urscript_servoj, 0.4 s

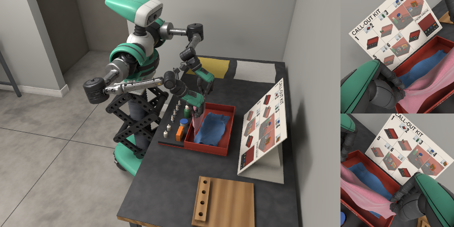R joints 73 100 -54 113 99 -61 7, 456 -405 194, 1 9 -100, 98 17 3, 0, tips 16 35 124, 21 48 125, 3 45 125, -13 47 122, -27 49 109. L joints 104 -7 -86 83 58 -83 82, 467 -221 170, 2 -9 -100, -98 18 -3, 0, tips 17 -33 124, 23 -47 124, 5 -45 125, -13 -47 122, -28 -49 110. Torso joints 233. Base. Camera 645 -1361 975, -24 74 -63, 96 27 -5
servoj([1.2803, 1.7374, -0.9392, 1.9738, 1.7280, -1.0567, 0.1239]) # right
rq_move(255) # right
set_thumb([0.016, 0.035, 0.124]) # right
set_index([0.021, 0.048, 0.125]) # right
set_middle([0.003, 0.045, 0.125]) # right
set_ring([-0.013, 0.047, 0.122]) # right
set_little([-0.027, 0.049, 0.109]) # right
servoj([1.8111, -0.1185, -1.4949, 1.4467, 1.0065, -1.4509, 1.4385]) # left
rq_move(255) # left
set_thumb([0.017, -0.033, 0.124]) # left
set_index([0.023, -0.047, 0.124]) # left
set_middle([0.005, -0.045, 0.125]) # left
set_ring([-0.013, -0.047, 0.122]) # left
set_little([-0.028, -0.049, 0.110]) # left
set_torso([0.233])
set_base([0.000, 0.000, 0.0000])

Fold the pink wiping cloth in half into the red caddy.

servoj([1.2797, 1.7357, -0.9387, 1.9728, 1.7267, -1.0574, 0.1246]) # right
set_thumb([0.018, 0.061, 0.113]) # right
set_index([0.019, 0.033, 0.118]) # right
set_middle([0.004, 0.039, 0.121]) # right
servoj([1.8099, -0.1182, -1.4944, 1.4470, 1.0057, -1.4508, 1.4383]) # left
rq_move(254) # left
set_thumb([0.018, -0.057, 0.115]) # left
set_index([0.019, -0.034, 0.118]) # left
set_middle([0.005, -0.040, 0.122]) # left
set_ring([-0.013, -0.048, 0.122]) # left
set_little([-0.028, -0.050, 0.110]) # left
set_base([0.000, 0.000, 0.0002])
